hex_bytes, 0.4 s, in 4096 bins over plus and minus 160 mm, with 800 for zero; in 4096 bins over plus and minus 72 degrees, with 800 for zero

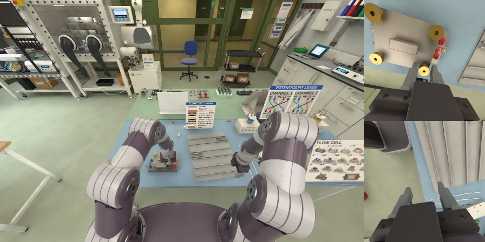R 310 695 313, 0 100 1, -1 -1 100, 64. L -84 772 389, 0 100 0, 100 0 10, 33. Base. Camera 868, 0 69 72, 100 0 0

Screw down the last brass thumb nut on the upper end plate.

80080080080080080050E8008008057FF7FD258A65800800800
